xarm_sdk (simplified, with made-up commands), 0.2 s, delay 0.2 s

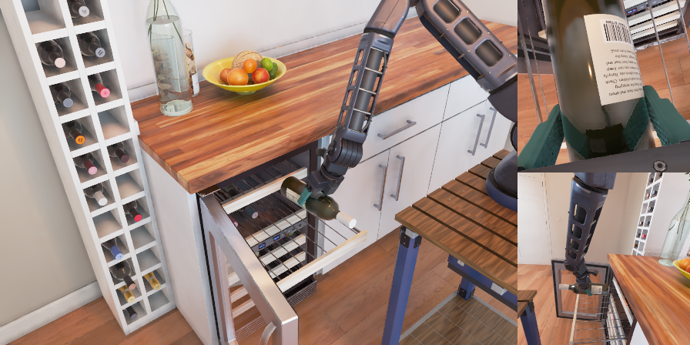R 572 361 780, 40 21 -89, -2 -97 -24, 73. Camera -268 1138 1651, 68 -47 -56, -59 -81 -4
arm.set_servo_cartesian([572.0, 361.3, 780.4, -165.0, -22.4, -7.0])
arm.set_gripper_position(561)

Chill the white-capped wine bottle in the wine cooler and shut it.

arm.set_servo_cartesian([629.9, 363.8, 708.2, -164.6, -23.5, -7.1])
arm.set_gripper_position(482)
